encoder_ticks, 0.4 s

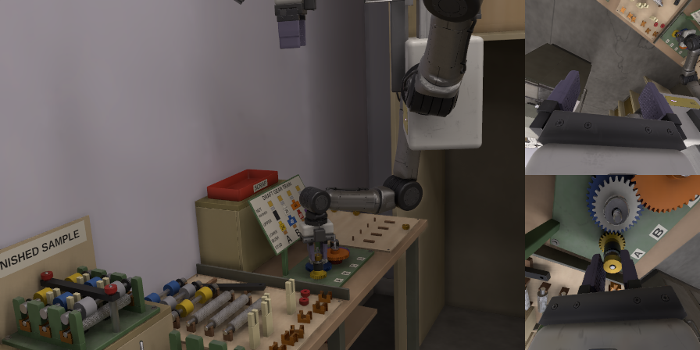R joints 4 3 -36 100 5 -102 107, 353 -44 78, 0 0 -100, -94 -34 0, 27. L joints 12 125 12 104 130 -103 19, 327 461 729, 0 0 -100, 0 -100 0, 94. Torso joints 498. Base. Camera 173 1678 756, 18 -95 -23, -98 -17 -7
2092,2084,1639,3191,2105,892,3265,27,2188,3469,2181,3230,3532,876,2259,94,498,0,0,2048

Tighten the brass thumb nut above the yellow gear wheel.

2093,2085,1638,3191,2106,892,3264,42,2188,3469,2180,3230,3532,876,2259,94,498,0,0,2048
